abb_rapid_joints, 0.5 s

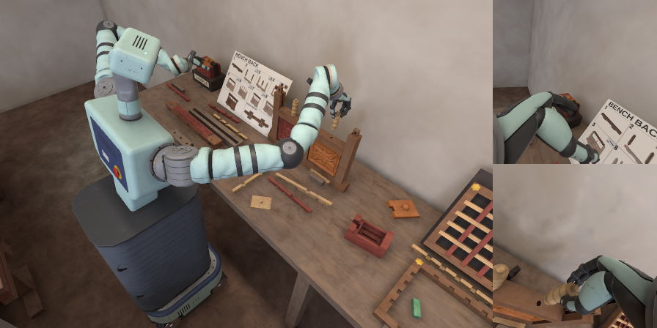R joints 86 59 -44 68 88 -104 73, 674 -348 334, 0 -3 -100, 94 -33 1, 18, tips 13 22 104, 20 54 105, 6 52 106. L joints 124 88 -125 129 52 -85 -152, 561 339 301, 84 -23 -50, -26 -96 0, 70, tips 13 2 104, 20 -80 105, 6 -80 105. Torso joints 214. Base. Camera -168 -798 1001, 45 52 -72, 75 -66 0
T_ROB_R: MoveAbsJ [86.2,59.1,-44.0,67.9,87.8,-104.2,72.5], vmax, fine, tool0;
T_ROB_R: g_MoveTo 17.8;
T_ROB_R: Set_thumb [13.0,22.4,104.3];
T_ROB_R: Set_index [19.8,53.5,105.0];
T_ROB_R: Set_middle [5.7,52.1,105.7];
T_ROB_L: MoveAbsJ [124.2,88.2,-124.6,128.9,51.7,-84.8,-152.1], vmax, fine, tool0;
T_ROB_L: g_MoveTo 69.6;
T_ROB_L: Set_thumb [12.8,1.8,104.3];
T_ROB_L: Set_index [20.0,-80.4,105.5];
T_ROB_L: Set_middle [5.6,-80.2,105.3];
Set_torso [214.0];
Set_base [0.0,0.0,0.0];

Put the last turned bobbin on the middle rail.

T_ROB_R: MoveAbsJ [83.8,59.7,-44.3,70.4,86.0,-102.4,73.3], vmax, fine, tool0;
T_ROB_R: g_MoveTo 3.3;
T_ROB_R: Set_thumb [13.4,29.4,102.7];
T_ROB_R: Set_index [19.3,50.7,104.3];
T_ROB_R: Set_middle [5.4,47.4,103.9];
T_ROB_L: MoveAbsJ [124.2,88.2,-124.6,128.9,51.6,-84.7,-152.1], vmax, fine, tool0;
T_ROB_L: g_MoveTo 69.7;
T_ROB_L: Set_thumb [12.9,1.5,104.3];
T_ROB_L: Set_index [20.0,-80.4,105.4];
T_ROB_L: Set_middle [5.6,-80.8,105.3];
Set_base [0.0,0.1,0.0];
